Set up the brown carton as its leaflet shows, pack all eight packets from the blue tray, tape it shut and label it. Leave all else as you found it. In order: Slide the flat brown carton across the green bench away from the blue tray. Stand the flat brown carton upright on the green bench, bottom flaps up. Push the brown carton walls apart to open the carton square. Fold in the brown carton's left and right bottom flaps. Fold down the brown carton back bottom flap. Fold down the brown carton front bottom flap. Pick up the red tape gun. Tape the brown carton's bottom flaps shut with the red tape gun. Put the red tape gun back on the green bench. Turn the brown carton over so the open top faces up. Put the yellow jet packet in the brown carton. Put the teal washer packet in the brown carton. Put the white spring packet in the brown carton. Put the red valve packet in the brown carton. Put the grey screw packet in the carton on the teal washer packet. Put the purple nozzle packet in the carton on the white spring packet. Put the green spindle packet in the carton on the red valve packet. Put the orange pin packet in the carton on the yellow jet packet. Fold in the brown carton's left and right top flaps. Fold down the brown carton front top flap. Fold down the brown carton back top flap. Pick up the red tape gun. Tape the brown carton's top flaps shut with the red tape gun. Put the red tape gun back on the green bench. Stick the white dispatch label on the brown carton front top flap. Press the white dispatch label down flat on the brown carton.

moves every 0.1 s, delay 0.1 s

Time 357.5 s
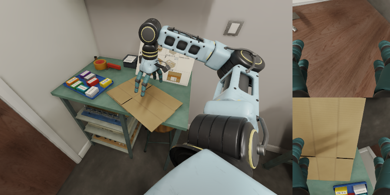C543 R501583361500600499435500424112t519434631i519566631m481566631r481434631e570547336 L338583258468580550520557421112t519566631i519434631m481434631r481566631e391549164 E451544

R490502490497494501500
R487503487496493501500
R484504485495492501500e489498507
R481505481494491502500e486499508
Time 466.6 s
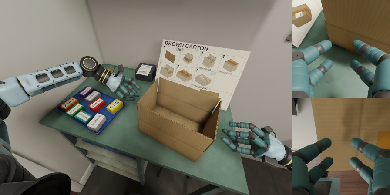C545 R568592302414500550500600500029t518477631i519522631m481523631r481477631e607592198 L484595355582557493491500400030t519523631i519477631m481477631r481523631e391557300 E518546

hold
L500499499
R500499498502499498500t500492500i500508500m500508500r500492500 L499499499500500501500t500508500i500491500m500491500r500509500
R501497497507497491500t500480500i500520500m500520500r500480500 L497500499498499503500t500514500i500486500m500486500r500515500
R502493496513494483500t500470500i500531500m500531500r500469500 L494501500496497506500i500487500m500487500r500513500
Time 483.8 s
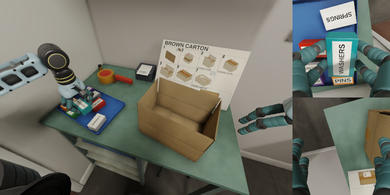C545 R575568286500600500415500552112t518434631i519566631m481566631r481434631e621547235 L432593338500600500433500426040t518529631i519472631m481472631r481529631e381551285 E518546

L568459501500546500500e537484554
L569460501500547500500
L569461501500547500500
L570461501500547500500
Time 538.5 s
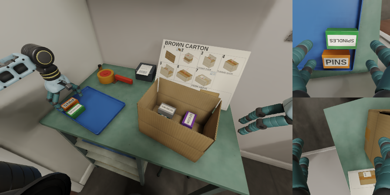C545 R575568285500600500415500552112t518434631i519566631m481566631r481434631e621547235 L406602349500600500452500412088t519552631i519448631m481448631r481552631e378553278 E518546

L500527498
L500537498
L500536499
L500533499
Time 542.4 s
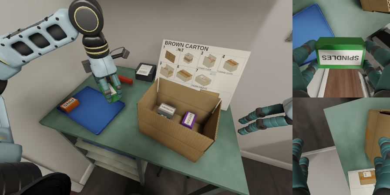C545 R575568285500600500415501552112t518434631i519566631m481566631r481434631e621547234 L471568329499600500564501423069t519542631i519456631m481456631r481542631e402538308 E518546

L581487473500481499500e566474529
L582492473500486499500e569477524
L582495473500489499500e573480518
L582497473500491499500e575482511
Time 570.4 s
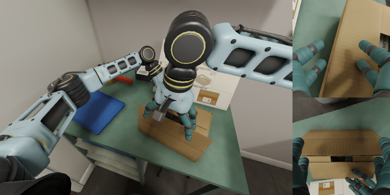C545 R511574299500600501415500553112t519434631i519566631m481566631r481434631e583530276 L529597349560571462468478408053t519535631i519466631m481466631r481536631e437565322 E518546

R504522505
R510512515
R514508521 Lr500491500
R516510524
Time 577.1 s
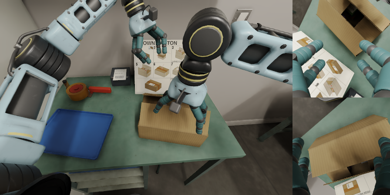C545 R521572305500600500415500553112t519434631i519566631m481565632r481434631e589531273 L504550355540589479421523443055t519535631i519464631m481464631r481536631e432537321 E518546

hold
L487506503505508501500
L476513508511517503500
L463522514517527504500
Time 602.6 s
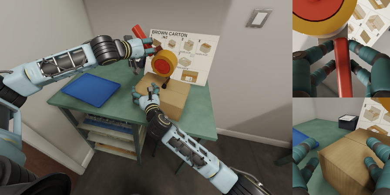C545 R495595359476512596597499525077t519453631i519547631m481548631r481452631e566606260 L497555382561528574426555540015t519515631i519484630m481486629r481517631e396554305 E518546

L457508523497500495500
L457508522497500495500
L458509522497500495500
Rm500497500 L458509522497500495500
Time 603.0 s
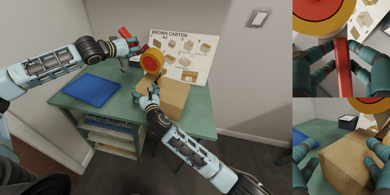C545 R495595359476512596597499525077t519453631i519547631m481548631r481452631e566606260 L483558389564527572431562538015t519515631i519484630m481487629r481518631e390554299 E518546

L458510522497500495500
L458510522497499495500
L458510522498499495500i500543468m500539473r500453460
Rm500496500 L459509521498499495500
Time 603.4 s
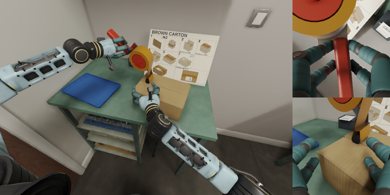C545 R495595359476512596597499525077t519453631i519547631m481548631r481452631e567606260 L469561396566525571436569534015t519515631i519484630m481487629r481518631e387554296 E518546

L465508518497500494500
L473507514496500492500
R501502499 L480507510494500489500
R501503499 L484508508493500486500
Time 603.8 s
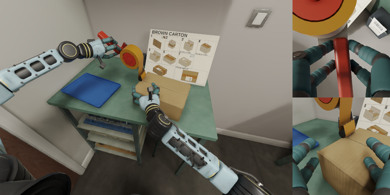C545 R495595359476512596597499524077t519453631i519547631m481547631r481452631e567606260 L458564402568522570443576531015t519515631i519484630m481486630r481517631e387556295 E518546

L488513506493500486500
L493518503494500488500i500544468m500543470r500456462
L499520500495499489500
L503518498495499489500i500544467m500544469
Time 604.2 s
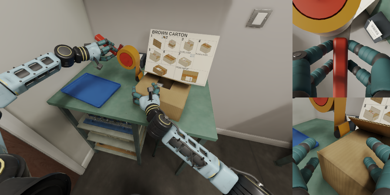C545 R495595359476512596597498524077t519453631i519547631m481547631r481452631e567606259 L454569404570518569455586525015t519514630i519483630m481484631r481514630e388559295 E518546

L505513496493500487500
Rm500495501 L507510496492501486500t500471483i500545466m500545467r500458464
L505507497494500488500m500547465r500460466e503514501
L505511497496500492500t501472484i500546464r500462468e503515500
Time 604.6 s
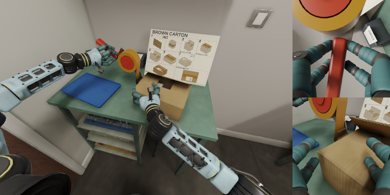C545 R495595359476512596597498524077t519453631i519547631m481548631r481452631e567606259 L454573404572513568465592519015t518513629i519483631m481479633r481510627e388562294 E518546

L505515497e504517501
L506518498t501472485m500550464r500464470e505518501
Rm500494501 L506518498e506519501
L505518497e506519501
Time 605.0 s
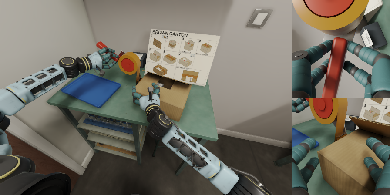C545 R495595359476512596597498524077t519453631i519547631m481548631r481452631e567606259 L454578404572513569467593517015t517514629i519483632m481479633r481509627e389567294 E518546

L505512497499501497500e505516500
Rm500495500 L505507497499501498500e504512500
Lm500550463r500464471
hold
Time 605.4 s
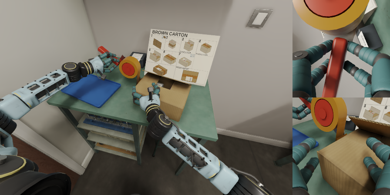C545 R495595359476512596597498524077t519453631i519547631m481547631r481452631e567606259 L454583404572513568466592518015t517514629i519483632m481479633r481509627e390570294 E518546

Rm500495500
Lt502472486i499546463r499464472
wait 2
R500502499 L498490501504500506500
R502499498 L492479504508500515500i499546463m499550462r499464473
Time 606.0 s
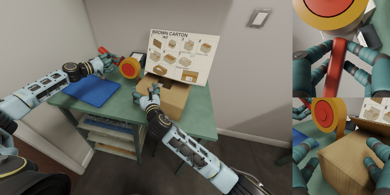C545 R495595359476512596597498524077t519453631i519547631m481547631r481452631e567606259 L454583404572514568464591519015t518514629i519483632m481479632r481510628e390570294 E518546

R509487494 L488461506511500520500
R518474489 L487446506510500520500i499546462m499549461r499461470
R535465482497499501500e536488500 L488433504509500517500
R551464476495497499500m500501500e553482495 L491427502507500513500
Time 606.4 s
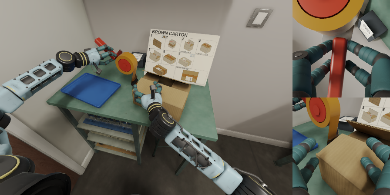C545 R500589356476513596597500525077t519453631i519547631m481542631r481452631e572605259 L450569406568522570445578529015t519514630i519483632m481481632r481512629e389562295 E518546

R566476472491494497500m500502500e569476486 L494429501506499509500
R574490469488492496500m500504500e577470474 L497438500504499505500
R578501467486491495500m500504500e580463463 L498458499
R579506467485491494500m500504500e577454454
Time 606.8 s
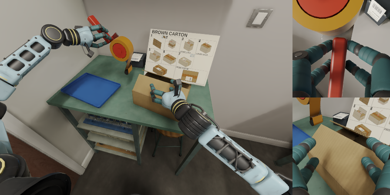C545 R521584347469525592595499532077t519453631i519547631m481544631r481452631e595596252 L448549407566524572438571533015t519514630i519483632m481481632r481512629e389557297 E518546

R579508467485490494500e571446447 L500491498
R578508468485490494500m500504500e560441444
R571506472487492495500e546445447
R558503476489494497500m500501500
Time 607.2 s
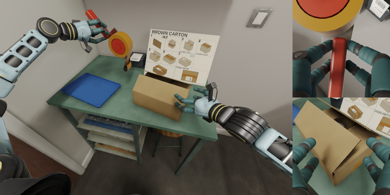C545 R545588337462541583591499542077t519453631i519547631m481547631r481452631e616579234 L447547407566524572438571533015t519514630i519483632m481481632r481512629e389557298 E518546

R538501484493496498500
hold
R508500497 Li499546461m499548461r499461470
hold
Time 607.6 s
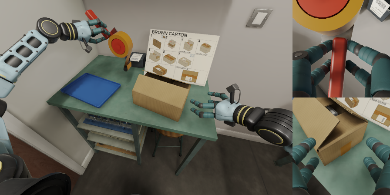C545 R555589333460547579589500546077t519453631i519547631m481547631r481452631e620572227 L447547407565524572438571533015t519514630i519483631m481481632r481512629e389557298 E518546

hold
hold
R494484504t500488500i500512500m500511500r500489500 L504493496500500501500
R487468510500501501500t500484500i500516500m500515500r500485500 L507489494501500503500
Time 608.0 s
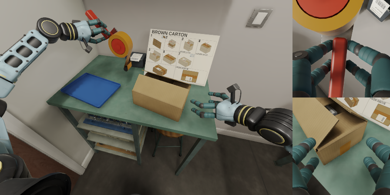C545 R555588334460547579589500546082t519450631i519549631m481549632r481451631e620571227 L448547407565524572437571533015t519514630i519483631m481482631r481512629e389557298 E518546

R478450518501501502500 L511484493502501505500
R474440522501501503500 L512482492502501506500
R471434524501501503500e483489555 L513480491502502506500
R469432525501501503500e479483557 L513480491502501506500
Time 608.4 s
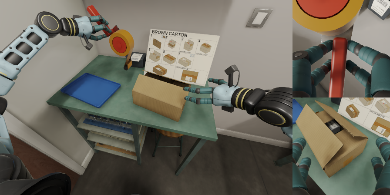C545 R547571341459546579589502545109t519437631i519562631m481562631r481438631e616571242 L451542405564527572433565535015t519514630i519483631m481482631r481513629e390555299 E518546

R466434528501501503500e473478559 L513480491503501506500t500472486i499546462m499547462r499461471
R462439531e466475560 L514479491503501506500
R456450537500501502500e459474559 L514480490503502506500
R450463542500500501500e452475556 L513480491502502506500
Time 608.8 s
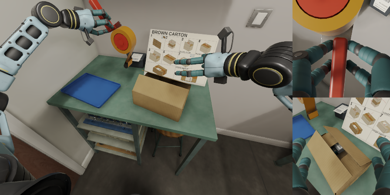C545 R535551351459545579590505544109t519437631i519563631m481562631r481437631e606563261 L455536403563530572429559538015t518514630i519483631m481482631r481513629e392553301 E518546

R446483546499500500500e446480551 L513480491502501506500
R445502547499499498500e446487542 L514480491502501506500
R449524543499498497500 L514480490503501506500
R454541539499498496500 L514479490503502506500
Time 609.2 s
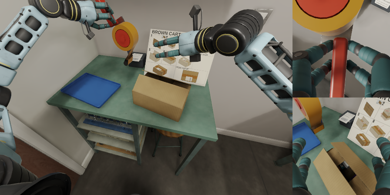C545 R517549367458547578589505545109t519437631i519563631m481562631r481437631e589557276 L460531401561533572425552540015t518515630i519484631m481482631r481513630e394551303 E518546

R459552535499498496500 L514480490503502506500
R463556532499499496500 L514480491502501505500
R471553525500499496500 L513482491502501505500
R481546516e477513506 L511484492502501504500
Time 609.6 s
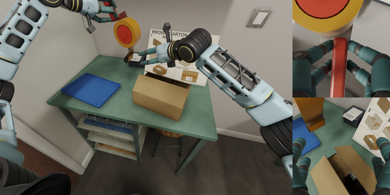C545 R504565378459551576588501547109t519437631i519563631m481562631r481437631e576561282 L464525398560535572422545543015t518515630i519484631m481482631r481513630e397549305 E518546

R491531507 L508488493
L505492495501500501500
Li499545462m499547462r499460471
R501501499 L501498497500500500500i499545462m499547462r499460471
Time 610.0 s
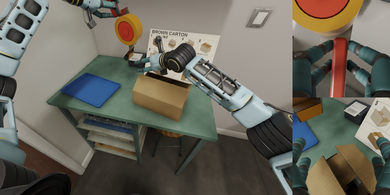C545 R502573380460551576588500547109t519437631i519563631m481562631r481437631e573563282 L465522397559536572421543544015t518515630i519484631m481482631r481513630e398548306 E518546

Li499545462m499547462r499460471
L500499498t501471485i499545462m499546462r499459470
Li499545462m499546462r499459469
R501507498t500503501i500496501m500497501r500505501 Li499544462m499546462r499459469
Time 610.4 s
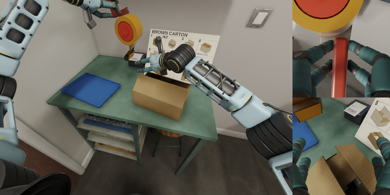C545 R502573381460551576588500547109t519437631i519563631m481562631r481437631e573563282 L465522397559536572421542544015t519515631i519484631m481483631r481514630e398548306 E518546

R501521497502502501500t500508502i500489503m500489503r500512503 Li499545463m499546463r499459470
R501530497t500502501i500497501m500498501r500503501 Li499544463m499546463r499459470
R501530497503503502500t500506501i500491502m500491502r500509502 Li499544463m499546463r499459470
R501522497504504502500t500501499i500500498m500501498r500499498 Li499544463m499546463r499459470
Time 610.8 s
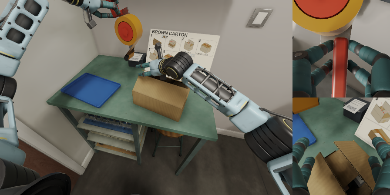C545 R502581381461549578589500545098t519442632i519556633m481557633r481445633e574568281 L465522397559536572421542544015t519515631i519484631m481483631r481514630e398548306 E518546

R501514497505505502500 Li499544463m499546463r499459470
R501509497506507503500t500501499i500501498m500502498r500499498 Li499544463m499546463r499459470
R501507496507507503500t500503499i500498499m500498499r500502499 Li499544463m499546463r499459470
R501508496509509504500t500504500i500496500r500505500 Li499544463m499546463r499459470
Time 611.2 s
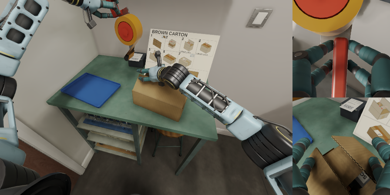C545 R502585380465543583592500539093t519445631i519555631m481556632r481446631e574574280 L465522397560536572421542544015t519515631i519484631m481483631r481514630e398548306 E518546

R501509496510510503500t500504500i500495500m500496500r500505500 Li499544463m499546463r499459470
R501511496511511504500t500505500i500495500m500496500r500505500 L501498498i499544463m499546463r499459470
R501512496511511504500i500495500m500496500r500505500e489524492 Li499544463m499546463r499459470
R501513496512509504500t500504500i500496500m500496500 Li499544463m499546463r499459470
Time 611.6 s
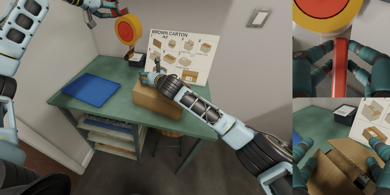C545 R503588380473532591596500529082t519451631i519549631m481551632r481450631e572582277 L465522397559536572421542544015t519515631i519484631m481483631r481514630e398548307 E518546

R500514496513506504500m500496500 Li499544463m499546463r499459470
R501516496513503503500t500502500i500496500r500505501e488533483 Li499544463m499546463r499459470
R501518497513501503500t500507500i500489500m500490500r500512500e484537479 Li499544463m499546463r499459470
R501517497511501502500t499500500i500501500m500498500r500500501e483534479 Li499544463m499546463r499459470
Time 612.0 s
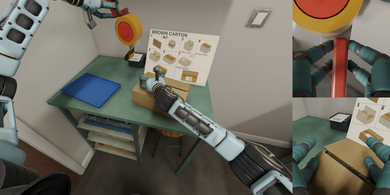C545 R502592379477518596597500524073t519455631i519544631m481547631r481455631e569591272 L465522397559536572421542544015t519515631i519484631m481483631r481514630e398548307 E518546

R501514498t500498500i500503500r500498500e485524484 Li499544463m499546463r499459470
R501510499t500497500e490514490 Li499544463m499546463r499459470
Re494507495 Li499544463m499546463r499459470
Rr500497500 Li499544463m499546463r499459470
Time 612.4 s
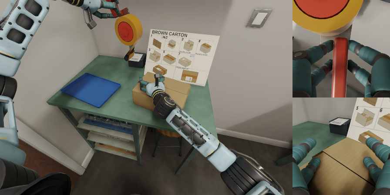C545 R503595379477512597597500523077t519453631i519546631m481546631r481455631e565598268 L465522398559536572421542544015t519515631i519484631m481483631r481514630e398548307 E518546

Li499544463m499546463r499459470
Rm500501500r500496500 Li499544463m499546463r499459470
Rr500496499 Li499544463m499546463r499459470
L503499497500500500500i499544463m499546463r499459470
Rr500496499 L517500490501500502500i499544463m499546463r499459470
Rr500495499 L535501481502500504500i499544463m499546463r499459470
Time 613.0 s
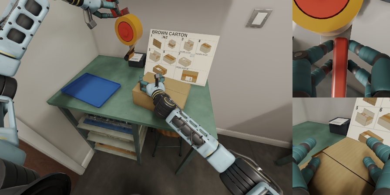C545 R503595379477512597597500523077t519453631i519547631m481546631r481455631e565598268 L466522397559536572421542544015t519515631i519484631m481483631r481514630e398548307 E518546

L555501471503500506500i499544463m499546463r499459470
L569502463504500507500i499544463m499546463r499459470
Rm500502499 L576503459505500508500i499544463m499546463r499459470
Rr500495499 L579503457505500509500i499544463m499546463r499459470
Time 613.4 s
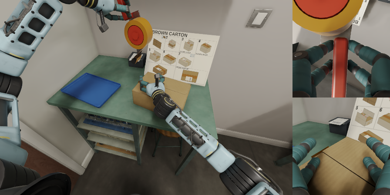C545 R503595379477512597597500523077t519453631i519547631m481546631r481454631e565598268 L483523389556538574418534545015t519515631i519484631m481483631r481514630e404547311 E518546

L579503456505500509500i499544463m499546463r499459470
Rr500494499 L579503456505500509500i499544463m499546463r499459469
L580503456506501509500i499544463m499546463r499459469e556482520
Rm500503501r500494500 L580503456506501509500i499544463m499546463r499459469e562478516
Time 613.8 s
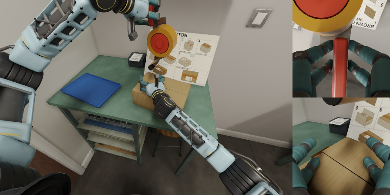C545 R502595379477512597597500523077t519453631i519547631m481546630r481454631e565598268 L508525375552539576414522547015t519515631i519484631m481483631r481514630e419543319 E518546

L579503456506501509500i499544463m499546463r499459469
L579503456505500509500i499544463m499546463r499459469
L579504456505500509500i499544463m499546463r499459469
L578506457505500509500i499545463m499545463r499459469
